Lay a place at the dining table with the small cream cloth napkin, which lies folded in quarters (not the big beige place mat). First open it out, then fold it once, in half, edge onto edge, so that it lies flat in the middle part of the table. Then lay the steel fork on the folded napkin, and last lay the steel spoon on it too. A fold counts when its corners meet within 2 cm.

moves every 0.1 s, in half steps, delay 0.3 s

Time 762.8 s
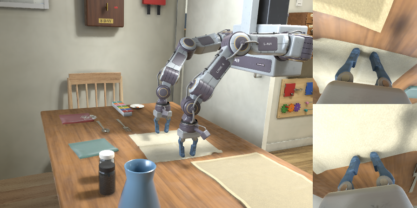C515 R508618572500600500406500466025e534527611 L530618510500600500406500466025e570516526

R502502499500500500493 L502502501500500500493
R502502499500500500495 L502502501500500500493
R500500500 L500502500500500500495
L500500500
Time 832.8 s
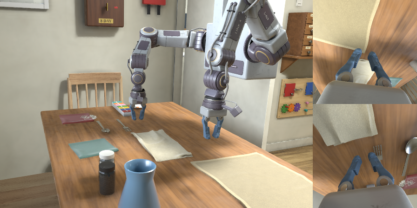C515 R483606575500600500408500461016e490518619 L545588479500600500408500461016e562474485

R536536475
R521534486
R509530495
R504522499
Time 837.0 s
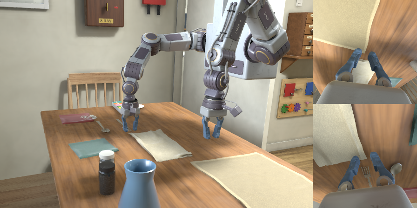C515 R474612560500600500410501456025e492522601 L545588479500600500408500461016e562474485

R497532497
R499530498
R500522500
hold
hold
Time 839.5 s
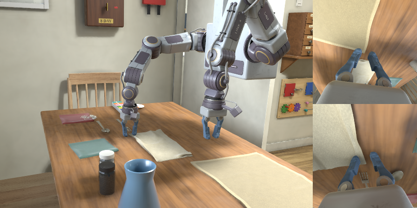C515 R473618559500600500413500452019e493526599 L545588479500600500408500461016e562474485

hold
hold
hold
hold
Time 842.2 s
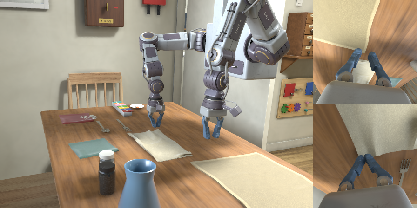C515 R504612574505600502409506460000e490523616 L545588479500600500408500461016e562474485

R505530503
R502522501
hold
hold
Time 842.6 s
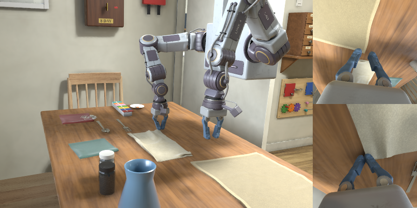C515 R507617576506600503408507461000e490526616 L545588479500600500408500461016e562474485

hold
R494502500
R487502500
R483500499
R483496499
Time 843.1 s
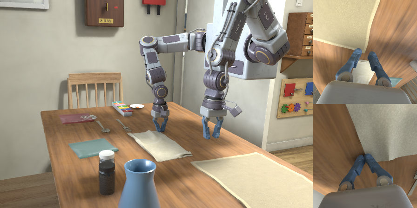C515 R507618576506600503408507461000e490526616 L545588479500600500408500461016e562474485

R487482500e499496511
R492466502500502500500e498484513
R491458513500504500500
R486458529501508502500
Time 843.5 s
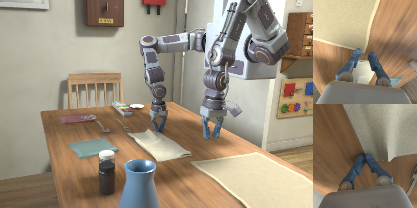C515 R505618576506600503408507461000e490526616 L545588479500600500408500461016e562474485

R475464555499512502500
R466472581499518504500
R459478602499522504500
R456480611500524506500
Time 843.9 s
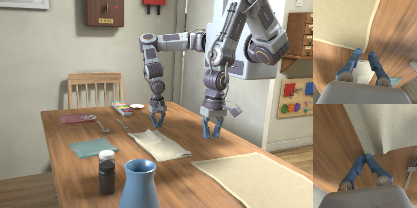C515 R503611578506600502407506463000e490522622 L545588479500600500408500461016e562474485

R456482611500524506500
R457482607498524507500
R462486591497522505500e542496594
R473490571499516504500
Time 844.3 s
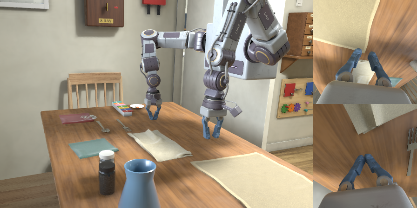C515 R497608594503600501403503474000e493518640 L545588479500600500408500461016e562474485

R484494544501510502500
hold
hold
hold
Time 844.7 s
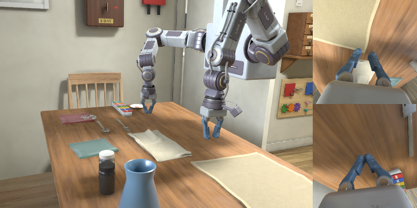C515 R491605608500600500401500485000e499517653 L545588479500600500408500461016e562474485

hold
hold
B501497505
B506489518
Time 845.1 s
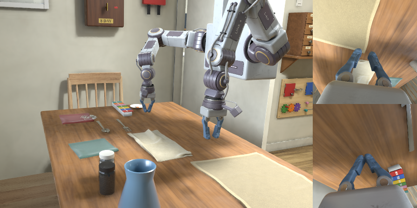C515 R491605610500600500401500486000e500517654 L545588479500600500408500461016e562474485

B512478535
B517469551
R494498502 B520465559
B521464560
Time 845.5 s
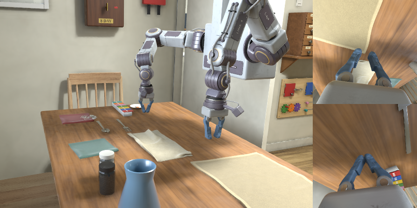C515 R485605607500600500402500481000e492517653 L546588480500600500410500456016e562474487

B519468554
B514476541
B507487523
hold
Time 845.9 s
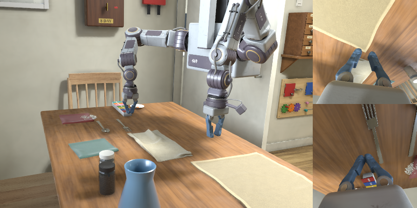C515 R465605600500600500407500464000e465517645 L547588485499600500419500441016e563474494

hold
hold
hold
hold
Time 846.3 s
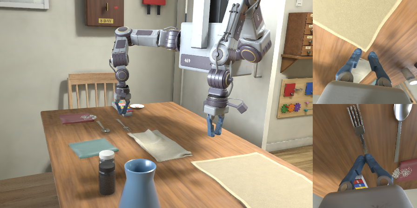C515 R462605597500600500408500460000e459517642 L549588486500600500422500438016e564474496

hold
R500514500
R499530502500502500500
R499544502
R499550502
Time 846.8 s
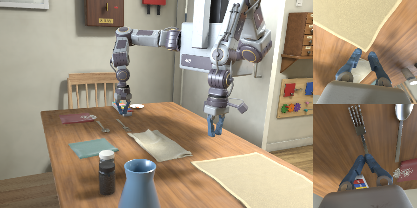C515 R462605597500600500408500461000e459517642 L548588486500600500422500438016e564474496

R499546502500502500500
R499540502
R501534502
R500528500
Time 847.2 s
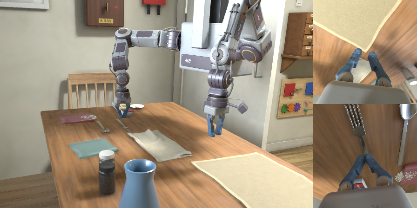C515 R462612597500600501408500461000e458520640 L548588486500600500422500438016e564474496

R500520500
hold
hold
hold
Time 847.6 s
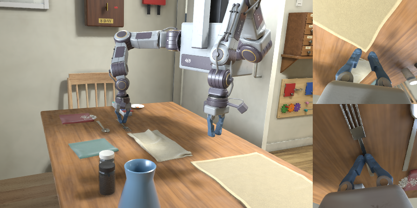C515 R462617597500600500408501462000e458522638 L548588486500600500422500438016e564474496

R489504520
R478502540
R464502569
R453502589
R446502599
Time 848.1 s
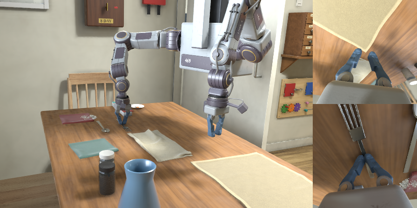C515 R461618598500600500408500462000e459522640 L548588485500600500422500438016e564474496

R445502604
R445504608
R445504608
R443504609
